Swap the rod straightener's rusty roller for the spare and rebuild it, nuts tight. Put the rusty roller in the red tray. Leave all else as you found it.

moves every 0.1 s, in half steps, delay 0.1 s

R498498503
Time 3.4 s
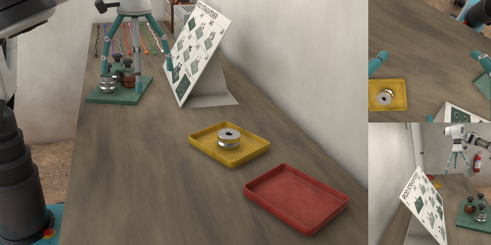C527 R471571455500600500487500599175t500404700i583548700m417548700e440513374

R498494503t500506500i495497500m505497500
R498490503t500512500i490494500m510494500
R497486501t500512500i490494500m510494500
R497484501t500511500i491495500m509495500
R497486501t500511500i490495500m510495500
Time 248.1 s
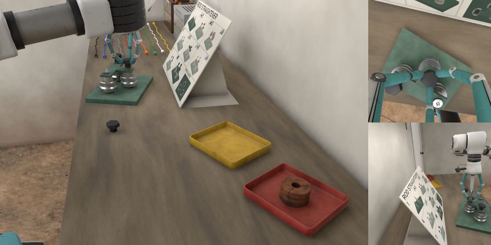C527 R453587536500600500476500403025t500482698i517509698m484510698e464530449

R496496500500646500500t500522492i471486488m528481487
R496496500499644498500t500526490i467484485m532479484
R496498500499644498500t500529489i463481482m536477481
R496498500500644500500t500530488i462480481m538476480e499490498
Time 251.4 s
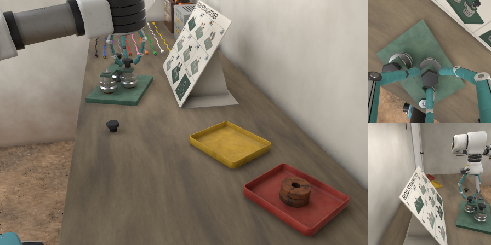C527 R452587536500600500549500413043t500472699i524514699m476514699e464530449

R497498499500356500500
R497498499499354498500
R497498499499354498500
R496498500500354500500
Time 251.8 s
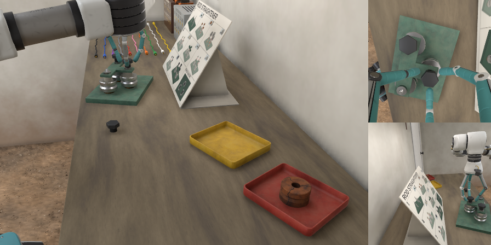C527 R453587536500600500598500478043t500472699i524514699m476514699e464531449

R496498500500356500500
R498498501500356500500
R498498501500356500500
R498498501500358500500
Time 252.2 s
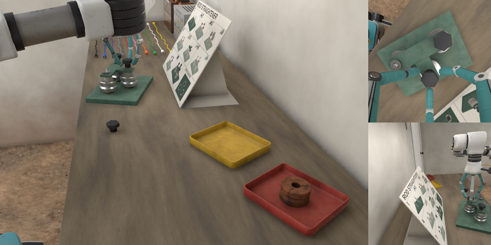C527 R453587536500600500582500558043t500472699i524514699m476514699e464531449

R496498500499372498500
R496498500499394498500t500502500i498499500m502499500
R496498500499432498500t500508500i497498500m506496500
Rt500505500i497498500m503498500
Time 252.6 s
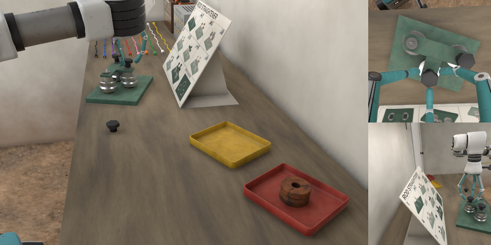C527 R453587536500600500530500595043t500472699i524514699m476514699e464532449

Rt500505500i497498500m503498500
R497498499500508500500t500504500i497498500m503498500
R497498499500548500500i497498500
R498498501500592500500t500499500i497498500m503498500
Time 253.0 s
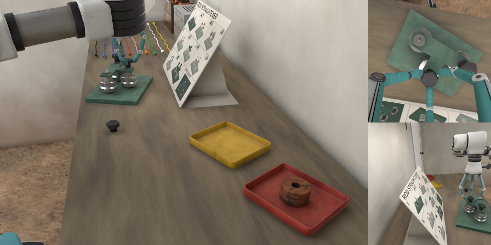C527 R452587536500600500518500598030t500479700i519511699m481511699e464532449

R496498502500624500500t500510497i488493496m512493496
R496498502500638500500t500520493i477488491m523486491
R496498500500640500500t500525491i472486488m527483488
R497498499502642499500t500522492i475487490m525484489
